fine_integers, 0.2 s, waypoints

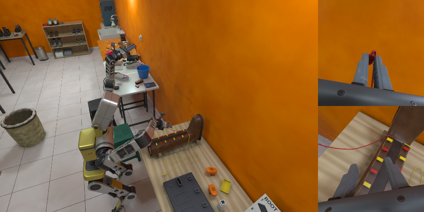R 554 72 235, 67 31 -68, 65 -68 33, 48. L 362 410 821, 89 34 29, 36 -93 -2, 11. Base. Camera 240 -953 1286, 18 77 -61, 97 -24 -1
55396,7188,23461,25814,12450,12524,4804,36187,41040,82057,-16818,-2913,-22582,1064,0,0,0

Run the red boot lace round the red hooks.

57446,9683,22438,24931,13739,12797,4804,34353,43087,86662,-15011,-2872,-23308,46,-8,2,0
